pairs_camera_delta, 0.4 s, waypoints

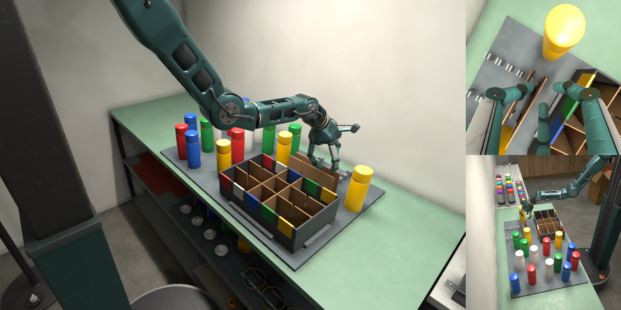R 323 32 881, 28 88 39, -75 45 -48, 39, tips 0 -28 153, 24 14 152, -24 14 153. Base. Camera 632, 0 -85 -52

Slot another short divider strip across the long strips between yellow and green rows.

position x=+0 y=+13 z=+8 rotation rx=+0.1 ry=+1.2 rz=+0.6 grip=+1 thumb thumb_x=+0 thumb_y=+0 thumb_z=+0 index index_x=+0 index_y=+0 index_z=+0 middle middle_x=-1 middle_y=+0 middle_z=+0 | base forward=+0 left=+0 turn_left=+0.0
